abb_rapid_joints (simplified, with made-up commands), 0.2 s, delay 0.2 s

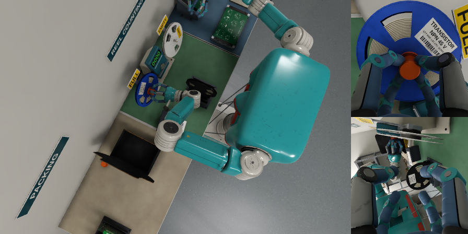R joints 37 47 -4 65 117 -97 158, 507 -333 226, 3 95 -32, -83 -15 -53, 46, tips 0 -30 123, 29 0 123, 0 30 123, -30 0 123. L joints 93 26 -115 110 -163 98 154, 533 116 172, 95 17 -26, 19 36 92, 19, tips 0 18 120, 18 0 120, 0 -15 120, -15 0 120. Torso joints 493. Base. Camera 310 336 1279, 6 -13 -99, -91 -41 0
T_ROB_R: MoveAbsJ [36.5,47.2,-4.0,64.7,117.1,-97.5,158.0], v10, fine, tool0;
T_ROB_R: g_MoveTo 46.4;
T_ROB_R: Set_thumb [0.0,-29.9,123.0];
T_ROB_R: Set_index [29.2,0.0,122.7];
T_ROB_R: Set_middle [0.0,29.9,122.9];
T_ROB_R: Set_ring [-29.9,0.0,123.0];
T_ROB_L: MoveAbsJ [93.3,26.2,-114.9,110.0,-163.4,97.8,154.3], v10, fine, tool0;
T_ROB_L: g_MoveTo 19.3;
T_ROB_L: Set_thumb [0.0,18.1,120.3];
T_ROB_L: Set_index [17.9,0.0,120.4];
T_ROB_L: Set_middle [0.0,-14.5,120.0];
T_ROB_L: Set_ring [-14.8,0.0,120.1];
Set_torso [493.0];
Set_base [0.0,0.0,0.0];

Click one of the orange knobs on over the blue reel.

T_ROB_R: MoveAbsJ [37.3,47.0,-4.4,63.3,116.9,-97.8,157.6], v30, fine, tool0;
T_ROB_R: Set_thumb [0.0,-29.9,122.7];
T_ROB_R: Set_index [29.8,0.0,122.7];
T_ROB_R: Set_middle [0.0,30.5,123.1];
T_ROB_R: Set_ring [-30.1,0.0,123.0];
T_ROB_L: MoveAbsJ [93.2,25.2,-116.0,104.2,-163.4,92.5,154.1], v150, fine, tool0;
T_ROB_L: g_MoveTo 4.5;
T_ROB_L: Set_thumb [1.0,-8.9,101.2];
T_ROB_L: Set_index [-20.2,2.0,87.1];
T_ROB_L: Set_middle [4.0,17.5,93.9];
T_ROB_L: Set_ring [17.2,3.0,96.0];
Set_torso [492.0];
